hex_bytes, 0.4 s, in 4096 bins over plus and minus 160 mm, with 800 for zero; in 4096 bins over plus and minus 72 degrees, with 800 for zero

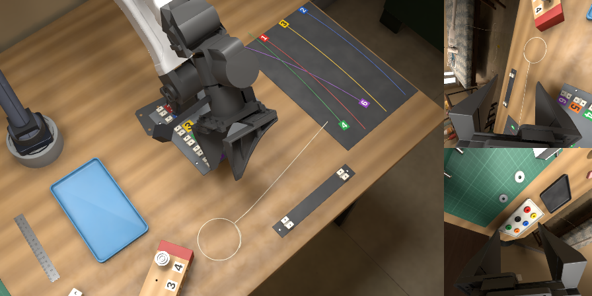R -470 803 13, 28 93 -26, 95 -23 20, 75. L 2 793 359, 31 73 -61, -52 66 54, 75. Camera 924, 0 89 45, 100 0 0

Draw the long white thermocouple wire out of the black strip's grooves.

8008008008008008000007FE8238007F07FF7FD00C
